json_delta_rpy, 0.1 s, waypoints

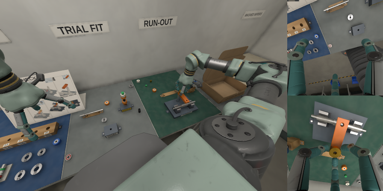R 348 -543 133, 0 0 -100, 47 88 0, 40, tips 0 -28 146, 24 14 147, -24 13 147. L 456 151 292, 0 0 -100, 0 -100 0, 142, tips 0 82 147, 71 -41 147, -71 -41 147. Base. Camera 91 -46 615, 57 -38 -73, -55 -83 0

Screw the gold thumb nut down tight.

{"right": {"position": {"x": 0.3, "y": 0.1, "z": -0.1}, "rotation": {"roll": -0.1, "pitch": -0.1, "yaw": 33.0}, "thumb": {"thumb_x": 0.0, "thumb_y": 1.3, "thumb_z": -0.1}, "index": {"index_x": 0.1, "index_y": -0.1, "index_z": 0.2}, "middle": {"middle_x": 0.3, "middle_y": -0.7, "middle_z": -0.1}}, "left": {"position": {"x": 0.4, "y": 0.3, "z": -0.1}, "rotation": {"roll": -0.2, "pitch": 0.3, "yaw": 0.0}}, "base": {"forward": -0.1, "left": 0.0, "turn_left": 0.0}}
